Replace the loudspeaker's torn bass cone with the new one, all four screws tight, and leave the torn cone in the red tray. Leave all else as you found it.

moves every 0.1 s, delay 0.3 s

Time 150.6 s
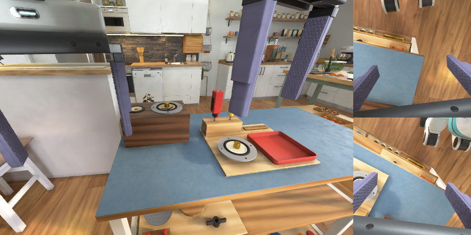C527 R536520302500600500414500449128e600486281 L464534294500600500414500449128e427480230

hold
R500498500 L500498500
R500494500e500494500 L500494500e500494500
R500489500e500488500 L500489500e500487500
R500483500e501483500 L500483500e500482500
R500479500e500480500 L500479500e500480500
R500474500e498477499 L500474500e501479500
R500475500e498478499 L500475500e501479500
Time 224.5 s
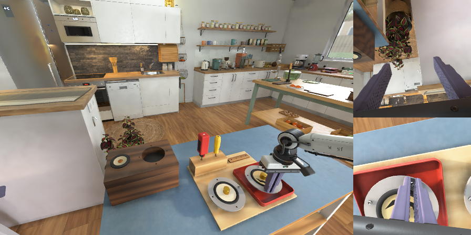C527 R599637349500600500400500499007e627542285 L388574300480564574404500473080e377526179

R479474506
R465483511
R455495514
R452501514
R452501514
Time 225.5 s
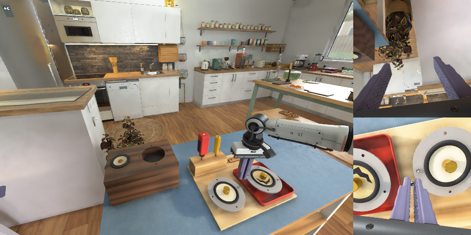C527 R566627358501600500400501499007e614547305 L388574300480564574404500473080e377526179

R480500506e487504511
R491501502e494501505
hold
hold
hold
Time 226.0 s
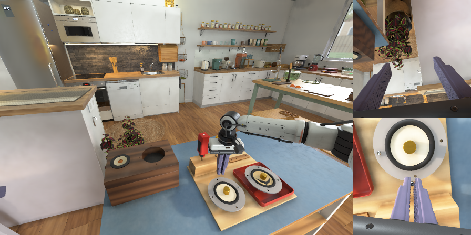C527 R548627364500600500400500499007e604549315 L388575300480564574404500473080e377526179

R500508499
R499517499
R499520499
R499518499
R500515499
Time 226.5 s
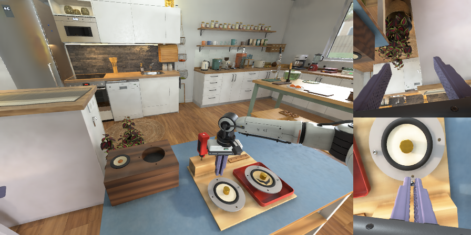C527 R548631363500600500400500499007e604549315 L388575300480564574404500473080e377526179

R500510499
R500505500
R500502500
hold
hold
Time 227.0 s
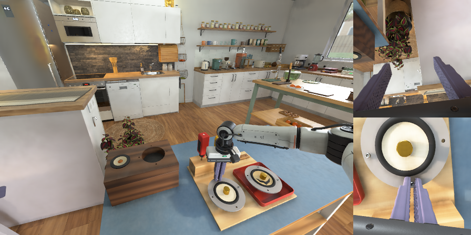C527 R548638363500600500400500499007e603551315 L388575300480564574404500473080e377526179

R500500500500500500513
hold
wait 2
R500498500
R500491500
R502483500
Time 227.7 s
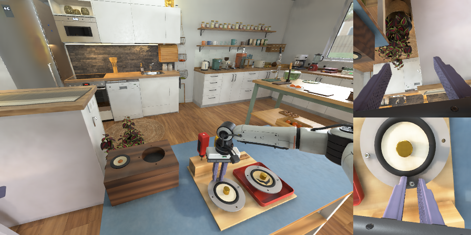C527 R548638363500600500400500499020e603551315 L388575300480564574404500473080e377526179

R512477500500501500500
R525475499
R540483499499502500500
R550493499499502500500
R554497499500502500500
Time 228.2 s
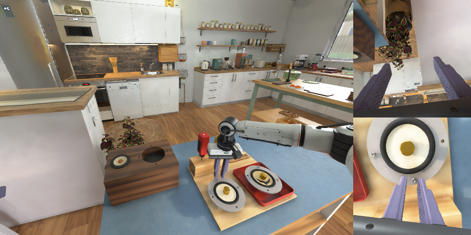C527 R552630363500600501400500500020e607548312 L388575300480564574404500473080e377526179

R555498499
R555498499500502499500
R554498500500502499500
R555498500500502500500
R555499499500502500500
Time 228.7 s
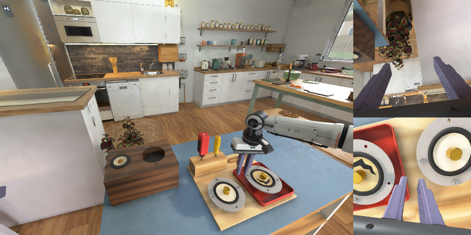C527 R579626363500600500400500503020e619545298 L388575300480564574404500473080e377526179

R554500499500502499500
R550502499500502499500e506500490
R538503499e504501493
R524502499500501500500e503501497
R511500500
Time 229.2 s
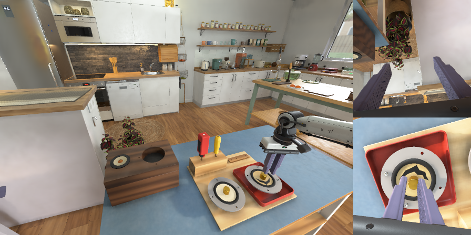C527 R609625362500600500400500507020e624543290 L388575300480564574404501473080e377526179

R503500500
hold
hold
R500507500
R500514500
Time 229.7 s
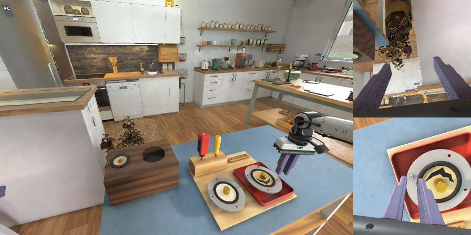C527 R618626362499600500400499508020e625543289 L388574300480564574404500473080e377526179

R500520501
R500522501
R500518500
R500511500
R500505500
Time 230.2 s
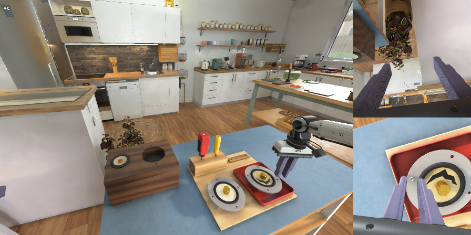C527 R618633362500600500400500508020e624543291 L388574300480564574404500473080e377526179

hold
R500500500
hold
R500500500500500500480
hold
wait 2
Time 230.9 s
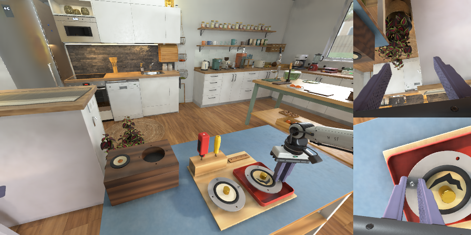C527 R618637362500600500400500508020e623544292 L388574300480564574404500473080e377526179

R500499500
R500492500
R498484501
R490474503
R480469507
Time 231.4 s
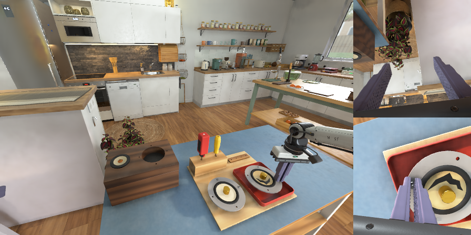C527 R618636362500600500400500508007e623543291 L388574300480564574404500473080e377526179

R467475512499499499500
R456486515499498500500
R450495515500498500500
R450499512
R450500500500499500500
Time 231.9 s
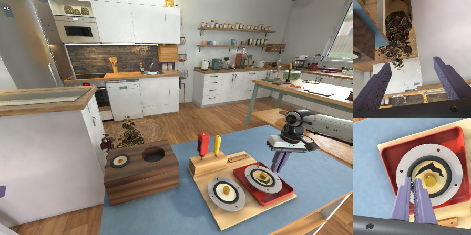C527 R607623366500600500400500507007e621544295 L388574300480564574404500473080e377526179

R451501488500498501500
R453501480500498501500
R454501476
R454502474499499501500
R454502474499498501500e494500509
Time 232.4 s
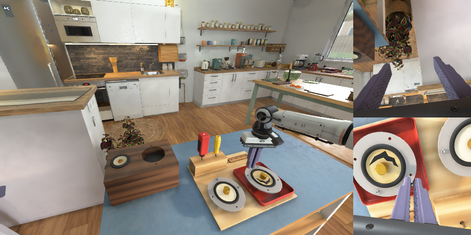C527 R580623366500600500400500504007e617546302 L388574300480565574404500473080e377526179

R454502475500498500500e491499513
R454503475500498500500
R456506475
R460508477499499501500
R469506483
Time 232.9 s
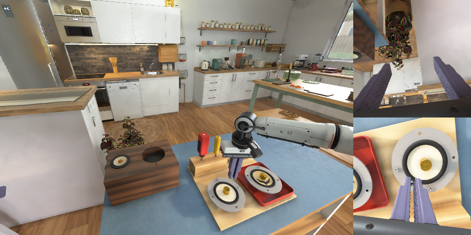C527 R554624352501600501400501502007e612547307 L388575300480565574404500473080e377526179

R481504489
R491502495
hold
R500500500500499500500
hold
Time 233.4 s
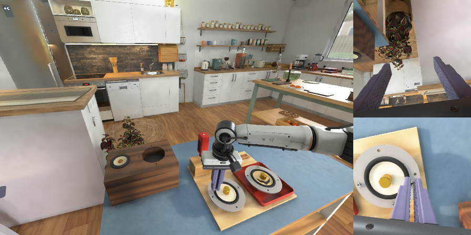C527 R538627343500600500400500500007e606549313 L388575300480565574404500473080e377526179

R500502500
R500509499
R500516499
R500519499
R500518499
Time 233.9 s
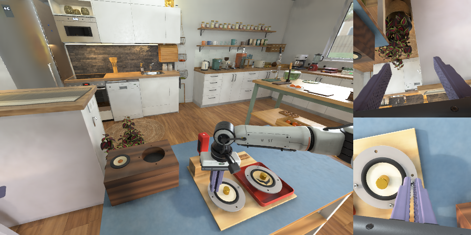C527 R538628343500600500400500499007e606549313 L388575300480564574404500473080e377526179

R500515499
R500511500
hold
hold
hold
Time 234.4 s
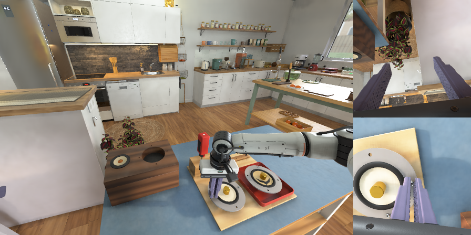C527 R538637342500600500400500499007e605551314 L388575300480564574404500473080e377526179

R500500500500500500513
hold
hold
hold
R499496500
R499488500
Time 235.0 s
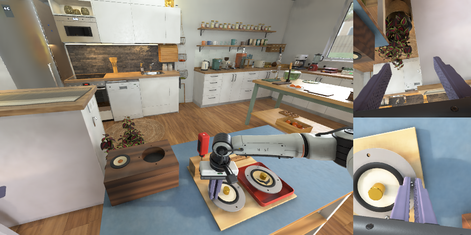C527 R538638342500600500400500499020e605552314 L388575300480564574404500473080e377526179

R505479503500501500500
R516473508
R527476515500502500500
R538488522500503500500
R543497526500503500500
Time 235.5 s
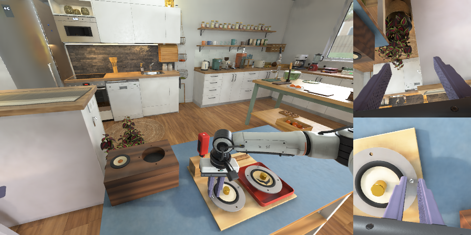C527 R539631343500600500400500500020e607549311 L388575300480564574404500473080e377526179

R545501526500503500500
R546501526500503500500
R546500526500504499500
R546499526500504499500
R546500526500503499500
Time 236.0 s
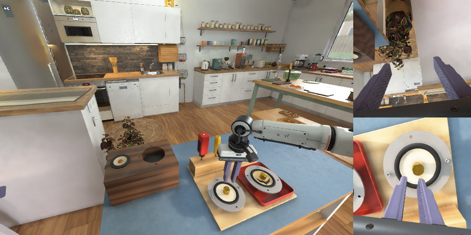C527 R561627356499600500400499505020e615546304 L388575300480564574404500473080e377526179

R546500526501503500500
R545500526501504500500
R545500526501504499500
R543500525500503499500
R536500521500502499500e491500511
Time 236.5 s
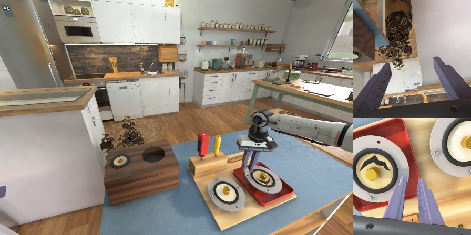C527 R586626370499600500401499512020e616546303 L388575300480564574404500473080e377526179

R525500515501502499500
R514499509
R505500503
hold
hold
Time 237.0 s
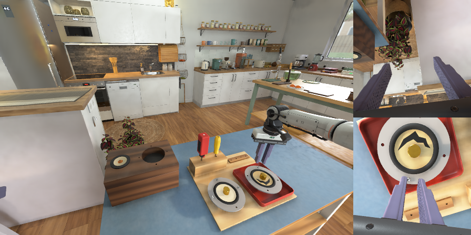C527 R605627381499600500401499517020e612547307 L388575300480564574404500473080e377526179

hold
R500507501
R499514501
R499520500
R500522500
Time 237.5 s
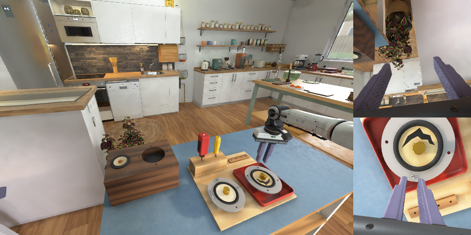C527 R606627381500600500401500517020e612548308 L388575300480564574404500473080e377526179

R500518500
R499511501
R500505500
hold
R500500500
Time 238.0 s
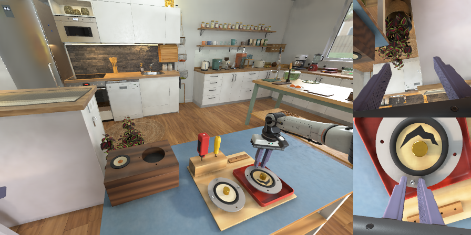C527 R605637381500600500401500517020e610550309 L388575300480564574404500473080e377526179

hold
R500500500500500500480
hold
hold
hold
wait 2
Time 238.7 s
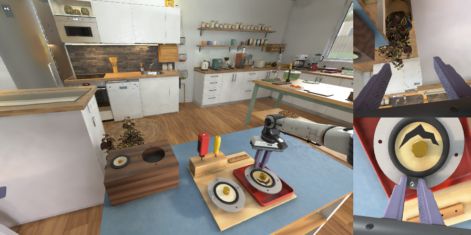C527 R605638382500600500401500517010e610550309 L388575300480564574404500473080e377526179

R500499500
R500492500
R498484499
R491476491500499500500
R483473482500498500500
R474480472500497500500
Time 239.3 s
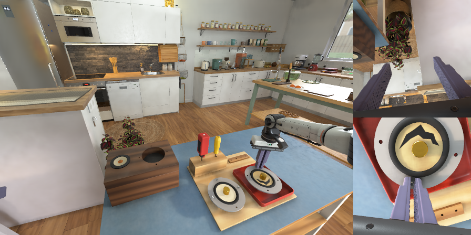C527 R605635381500600500401500517007e611549308 L388575300480564574404500473080e377526179

R467492465499497500500
R463500462499496501500
R463502462499496501500
R463503461498496501500
R463503461498496501500e505500492
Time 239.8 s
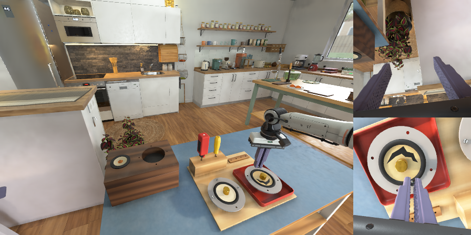C527 R593626368501600501401501512007e620545298 L388575300480564574404500473080e377526179

R463502461499496501500e504501494
R463502461499496500500e502501498
R464502463499496500500e499501502
R466503466499497501500e498501504
R474502473499498501500e498501505
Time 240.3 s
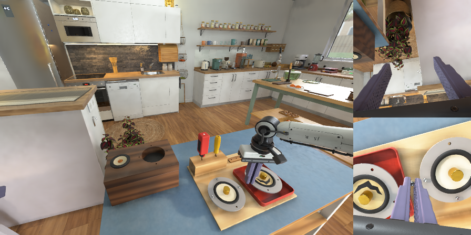C527 R572626347501600501400501505007e623543293 L388574300480564574404500473080e377526179

R484501483499498501500e498501504
R492501492e499501503
Re500500501
hold
hold
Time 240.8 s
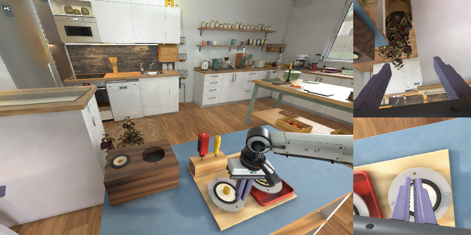C527 R559627333500600500400500500007e622544295 L388574300480564574404500473080e377526179

R500508499
R500517498
R501520498
R501518499
R500514500
